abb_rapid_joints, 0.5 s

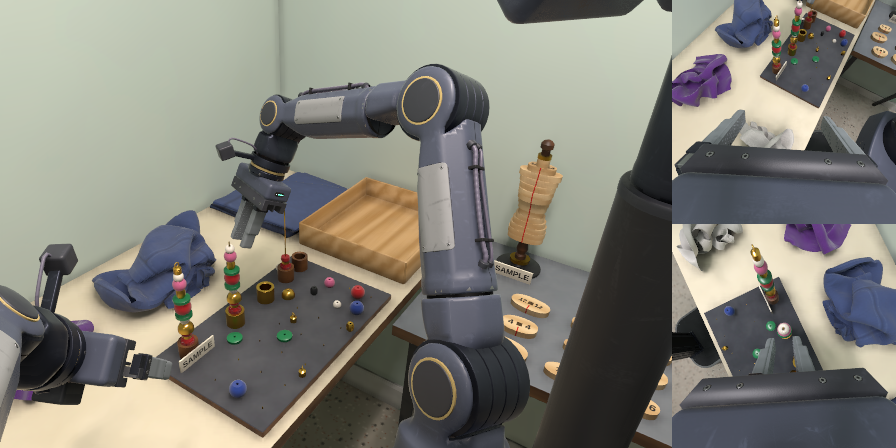R joints 34 23 10 77 3 70 92, 500 -397 981, 21 37 -91, 87 -50 0, 25. L joints -6 21 23 104 8 39 -56, 441 -32 1028, 18 -63 -76, -96 -27 0, 110. Torso joints 458. Camera 35 284 1489, 33 -80 -51, -91 -40 3
T_ROB_R: MoveAbsJ [34.1,23.0,10.2,76.9,3.1,69.9,91.9], vmax, fine, tool0;
T_ROB_R: g_MoveTo 24.8;
T_ROB_L: MoveAbsJ [-5.7,20.7,22.7,104.3,8.1,38.6,-55.8], vmax, fine, tool0;
T_ROB_L: g_MoveTo 110.0;
Set_torso [458.0];

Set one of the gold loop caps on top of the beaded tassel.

T_ROB_R: MoveAbsJ [32.2,13.1,5.9,95.3,-3.5,60.0,100.3], vmax, fine, tool0;
T_ROB_R: g_MoveTo 21.8;
